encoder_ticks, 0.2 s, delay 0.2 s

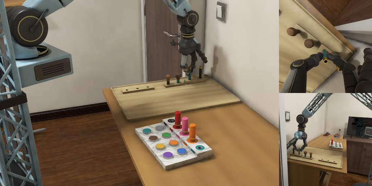R joints 3 55 -6 85 11 35 -29, 846 -90 80, 10 2 -99, 97 24 10, 9, tips 0 -18 175, 30 119 162, 0 14 177, -30 118 162. Torso joints 610. Camera -374 -1220 690, 56 72 -41, 78 -63 -4
2086,2677,1983,3013,2174,2446,1717,9,0,-18,175,30,119,162,0,14,177,-30,118,162,610

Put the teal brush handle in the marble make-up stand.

2099,2613,1979,3050,2169,2472,1704,0,0,-10,172,30,106,170,0,1,172,-30,106,171,610
